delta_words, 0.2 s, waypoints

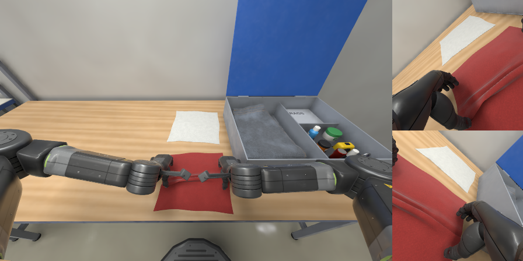R 109 502 261, 0 100 3, 2 -3 100, 78, tips 15 0 125, 21 93 126, 4 93 125, -13 94 122, -28 95 107. L -115 501 269, 0 100 3, -1 3 -100, 78, tips 15 0 124, 21 -93 125, 4 -93 125, -13 -94 122, -27 -95 107. Base. Head 0 38. Camera 527, 0 69 72, 100 0 0

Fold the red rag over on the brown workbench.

R near 1 tipaway 0 close 1t500500500i500499500m500500500r500500500l500500500 L near 1 tipaway 0 close 1t500500500i500500500m500500500r500500500 B500500500 E500500
